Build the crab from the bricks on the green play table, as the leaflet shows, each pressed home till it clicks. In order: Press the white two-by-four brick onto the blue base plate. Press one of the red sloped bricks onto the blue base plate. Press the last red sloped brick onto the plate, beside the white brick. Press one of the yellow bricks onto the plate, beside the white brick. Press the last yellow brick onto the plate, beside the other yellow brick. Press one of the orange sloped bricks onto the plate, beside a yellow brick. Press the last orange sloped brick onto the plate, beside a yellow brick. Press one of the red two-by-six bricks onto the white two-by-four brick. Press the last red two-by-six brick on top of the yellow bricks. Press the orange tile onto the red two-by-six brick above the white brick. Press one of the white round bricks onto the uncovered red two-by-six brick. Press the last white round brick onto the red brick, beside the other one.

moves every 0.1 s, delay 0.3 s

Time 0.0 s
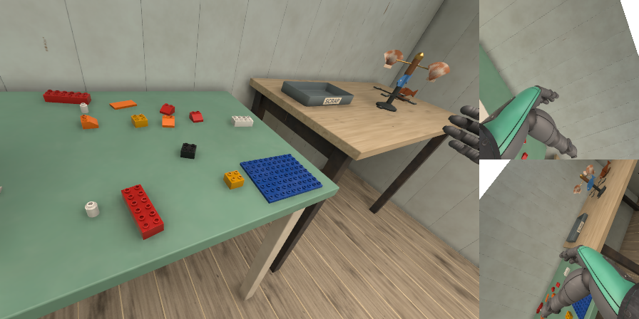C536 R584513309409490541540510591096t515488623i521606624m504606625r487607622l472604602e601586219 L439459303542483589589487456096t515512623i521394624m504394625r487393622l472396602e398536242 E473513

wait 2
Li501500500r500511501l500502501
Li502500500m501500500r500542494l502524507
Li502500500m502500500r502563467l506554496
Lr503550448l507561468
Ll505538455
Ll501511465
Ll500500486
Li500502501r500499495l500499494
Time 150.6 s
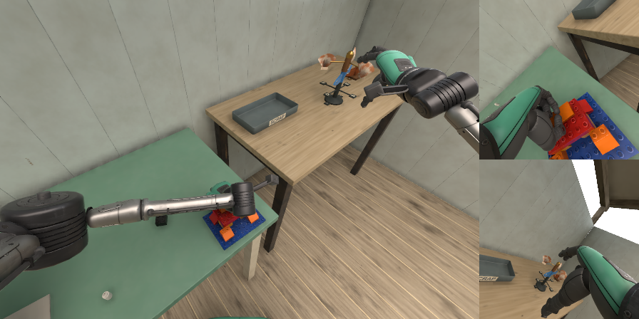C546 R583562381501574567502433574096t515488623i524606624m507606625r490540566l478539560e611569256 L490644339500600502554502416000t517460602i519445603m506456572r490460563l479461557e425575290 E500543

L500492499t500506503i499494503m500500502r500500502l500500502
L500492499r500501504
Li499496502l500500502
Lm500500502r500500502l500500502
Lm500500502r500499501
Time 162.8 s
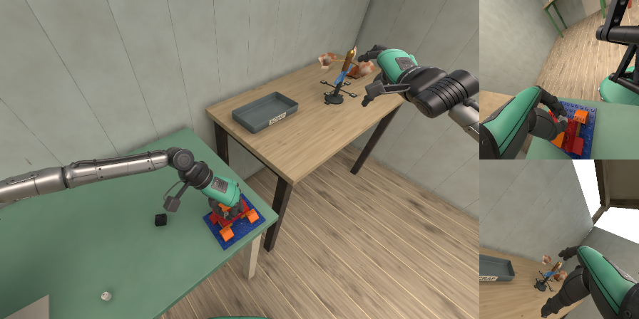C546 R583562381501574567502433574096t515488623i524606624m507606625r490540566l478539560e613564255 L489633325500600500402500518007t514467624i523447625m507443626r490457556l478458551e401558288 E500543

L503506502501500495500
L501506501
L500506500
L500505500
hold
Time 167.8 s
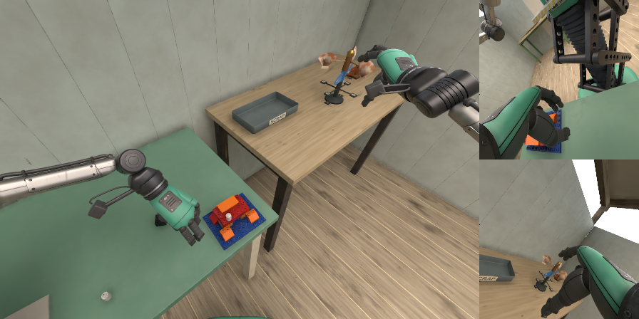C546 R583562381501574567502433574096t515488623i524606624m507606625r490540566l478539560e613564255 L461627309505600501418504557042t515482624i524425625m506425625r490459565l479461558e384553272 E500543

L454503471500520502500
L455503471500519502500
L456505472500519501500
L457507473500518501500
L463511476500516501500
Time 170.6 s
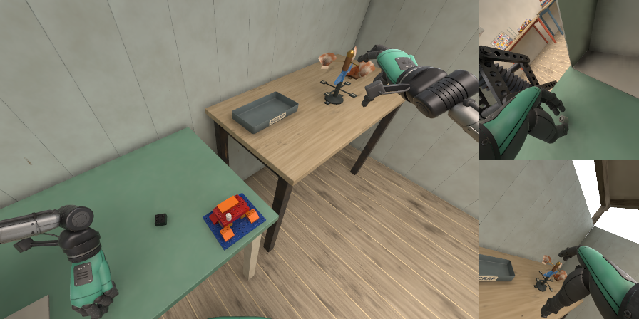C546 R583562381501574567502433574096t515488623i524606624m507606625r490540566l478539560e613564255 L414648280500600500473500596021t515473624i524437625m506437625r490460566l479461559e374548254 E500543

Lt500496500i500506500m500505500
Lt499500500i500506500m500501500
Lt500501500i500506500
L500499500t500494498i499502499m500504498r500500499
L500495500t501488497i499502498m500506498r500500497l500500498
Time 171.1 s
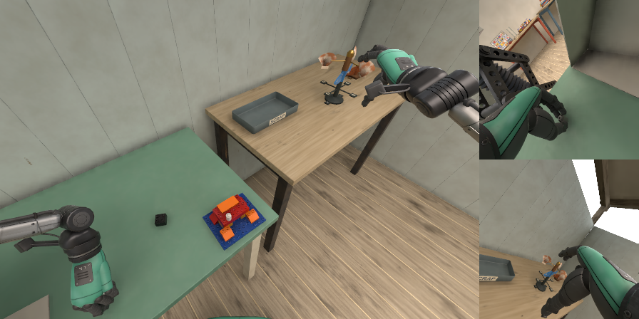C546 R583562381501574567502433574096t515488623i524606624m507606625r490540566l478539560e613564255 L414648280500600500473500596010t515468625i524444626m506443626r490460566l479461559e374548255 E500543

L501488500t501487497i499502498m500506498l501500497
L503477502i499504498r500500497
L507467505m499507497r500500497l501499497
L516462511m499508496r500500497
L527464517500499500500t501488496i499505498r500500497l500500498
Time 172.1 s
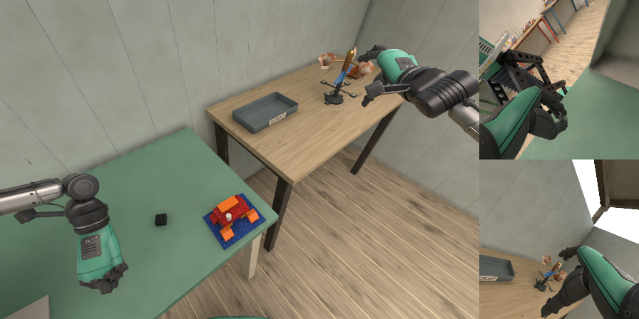C546 R583562381501574567502433574096t515488623i524606624m507606625r490540566l478539560e613564255 L428629288500600500471500596006t516466624i524446625m506443626r491460559l479460554e374545256 E500543

L546499530500489500500t501488496i498505498m499508496r499499499l500499499
L547499529501486500500t501486496m499509496
L547499529501484500500i498506498r500498499l500499499
L544499529501482499500
L542500528500482499500e523506520
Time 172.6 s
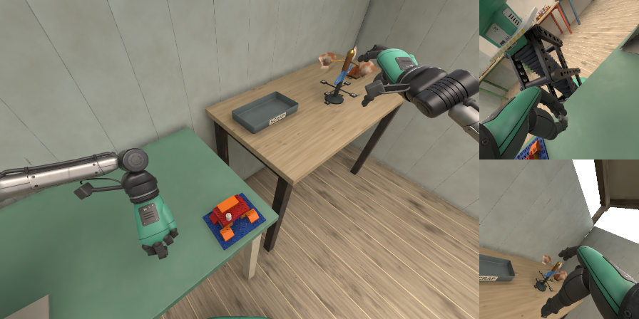C546 R583562381501574567502433574096t515488623i524606624m507606625r490540566l478539560e613564255 L452627304500600499457500590007t516466624i524446625m506443626r490459557l478459552e385552275 E500543

L539499525500481500500i499506497
L536499523501481500500
L533499522501480500500
L531500521501481500500
L529500519501481499500
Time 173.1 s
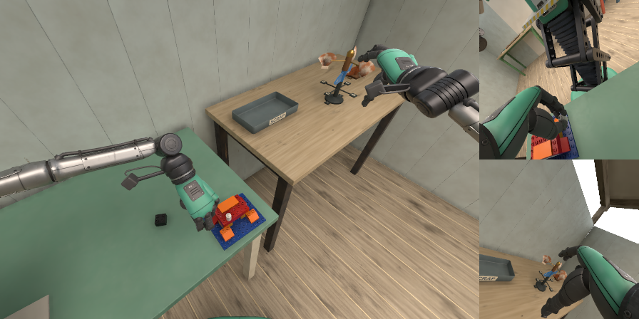C546 R583562381501574567502433574096t515488623i524606624m507606625r490540566l478539560e613564255 L474627317499600499430500572006t516466624i524447625m506443626r490457556l478458551e398556286 E500543

L528501518501481499500
L525503517501481500500e511500506
L524504515501482500500e511500506
L520505514501484500500e509501505
L516508511501486500500
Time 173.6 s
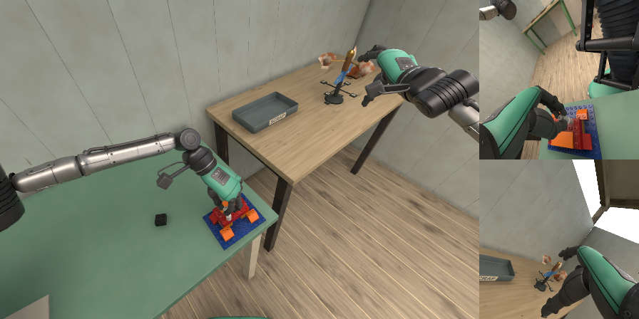C546 R583562381501574567502433574096t515488623i524606624m507606625r490540566l478539560e613564255 L491627327500600499410500544006t516466624i524447625m506443626r490457556l478458551e407559291 E500543

L513509509501489500500
L510509506501491500500t500487496i499504499
L506509503t500490497i499503499m500507497
L502508501500498499500
hold
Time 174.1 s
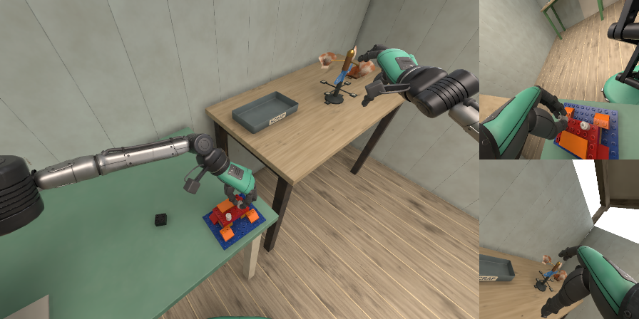C546 R583562381501574567502433574096t515488623i524606624m507606625r490540566l478539560e613564255 L500630333500600500402500521006t516466624i524447625m506443626r490457556l478458551e412560293 E500543

L500501500
hold
hold
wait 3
L499501499503500499500
L498503498506500497500
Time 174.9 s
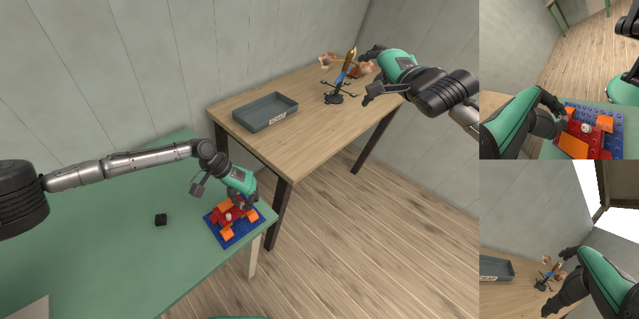C546 R583562381501574567502433574096t515488623i524606624m507606625r490540566l478539560e613564255 L501633334501600500402501518007t516466624i524446625m506443626r490457556l478458551e413562293 E500543

L498504498
L499504498502500499500
L500504500
L500505500
hold
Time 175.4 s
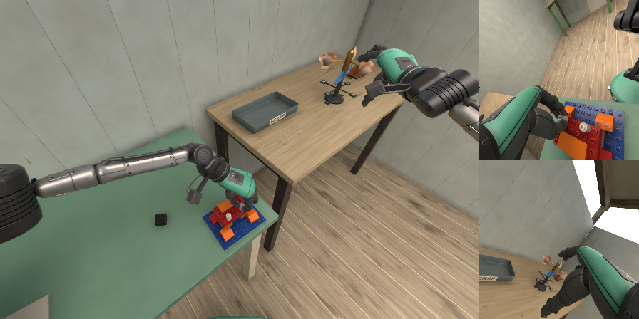C546 R583562381501574567502433574096t515488623i524606624m507606625r490540566l478539560e614564255 L501634333503600505402502518007t516466624i524446625m506443626r490457556l478458551e411562292 E500543

hold
hold
hold
hold
hold
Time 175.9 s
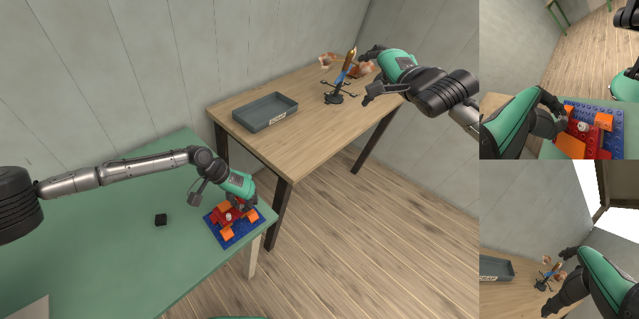C546 R583562381501574567502433574096t515488623i524606624m507606625r490540566l478539560e613564255 L500636333503600506402502518007t516466624i524446625m506443626r490457556l478458551e411563291 E500543

hold
L500502500t500488496m499509495
L500504500
L500506500m500509496
L500507500t500486495i499505498m500509496
Lt500484495i499506498
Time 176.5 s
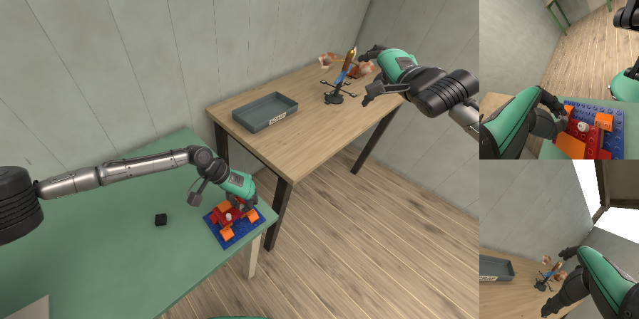C546 R583562381501574567502433574096t515488623i524606624m507606625r490540566l478539560e613564255 L500636333503600506402502518007t516466624i524446625m506443626r490457556l478458551e411563291 E500543

Lt500482494m499510495
Li498506498
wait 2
L500502500t500491498i499503499m500505498
R500500501 L500500500t501500500i501500500m500501500
L500500500t500501500i500499500m500499500
L500498500t500501500i500498500m500498500
L500494500t500502500i500498500
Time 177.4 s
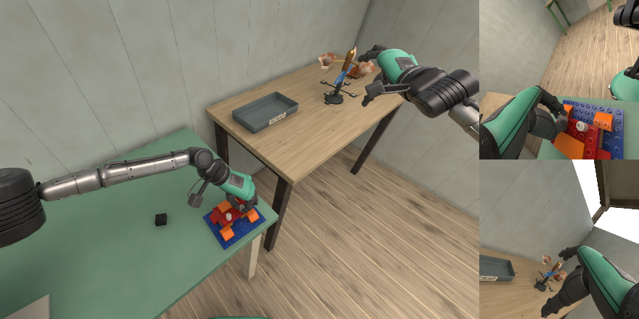C546 R583562381501574567502433574096t515488623i524606624m507606625r490540566l478539560e614564255 L501637334503600506402502518006t515467624i524447625m506444625r490457556l478458551e412564292 E500543

L499488500t500502500i500497500m500497500
L495478498500500498500t500508500i500488500m500491500r500501502l500501503e489489499
L490470496500500495500t499513500i500483500m500486500r500502506e480487494
L480465491499501490500t499516500i500480500m500483500l501502506
L470465487497501485500t500514500i500484500m500485500l500501503
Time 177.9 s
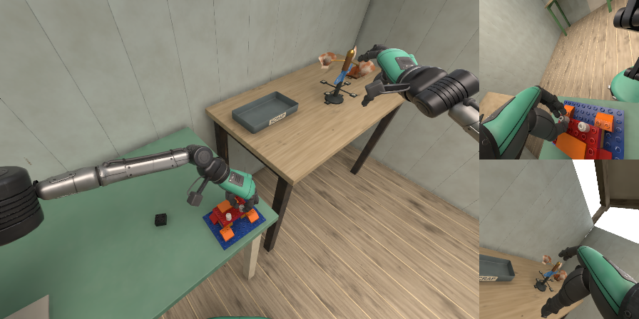C546 R583562381501574567502433574096t515488623i524606624m507606625r490540566l478539560e613564255 L501635333503600506402502518012t516470624i524444625m506441626r490457556l478458551e411563291 E500543

L464467485496501482500t500507500r500500502l500500503
L463470485496501482500r500500502l500500502
L464474485497502482500r500500502
L467477486497502483500r500500502
L472481488497501485500r500500502l500500501
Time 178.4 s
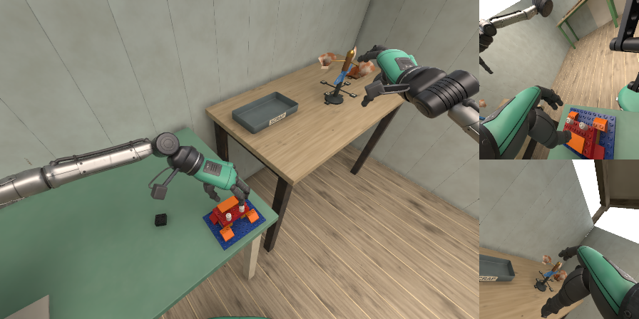C546 R583562381501574567502433574096t515488623i524606624m507606625r490540566l478539560e613564255 L490618329522597503404522518054t515488625i524419625m506419626r490459562l478460556e395559282 E500543

L477484491497501488500
L484490494498501492500
L491494496499501495500l501501501e495496494
L496497498499500497500
hold
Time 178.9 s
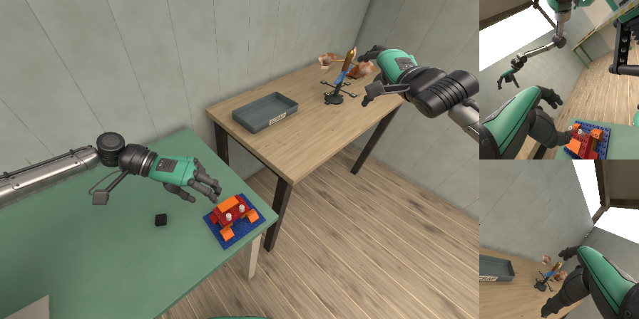C546 R583562381501574567502433574096t515488623i524606624m507606625r490540566l478539560e613564255 L475606323548588498414547518055t515488625i524418625m506418626r490460565l478460559e383558267 E500543

hold
hold
hold
hold
hold
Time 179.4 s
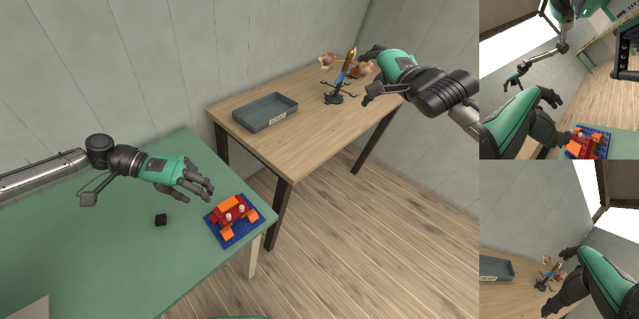C546 R583562381501574567502433574096t515488623i524606624m507606625r490540566l478539560e613564255 L472604322552585497416552518055t515488625i524418625m506418626r490460566l479461560e381557265 E500543

hold
hold
hold
hold
hold
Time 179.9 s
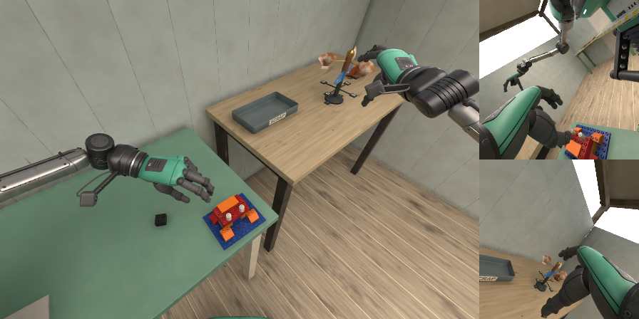C546 R583562381501574567502433574096t515488623i524606624m507606625r490540566l478539560e613564255 L472604322552585497416552518055t515488625i524418625m506418626r490460566l479461560e381557265 E500543

hold
hold
hold
hold
hold
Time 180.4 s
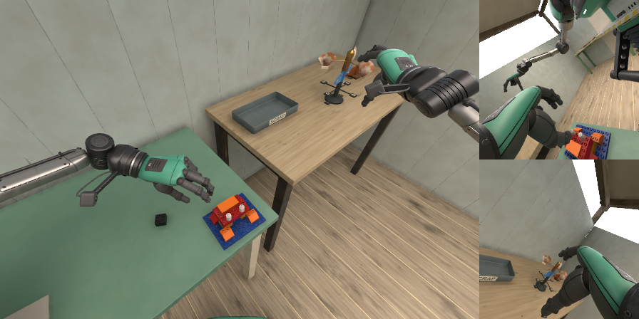C546 R583562381501574567502433574096t515488623i524606624m507606625r490540566l478539560e613564255 L472604322552585497416552518055t515488625i524418625m506418626r490460566l479461560e381557265 E500543

done
